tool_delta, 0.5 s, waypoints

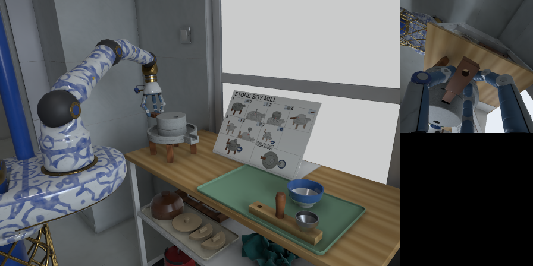R -233 357 1392, 5 99 -16, 81 6 58, 30, tips 0 -30 147, 14 13 144, -16 13 144. Base. Camera 521, -1 32 95, 100 4 0

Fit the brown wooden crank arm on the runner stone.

R491500505498496499485t500513495i495492497m503493498 B500500500
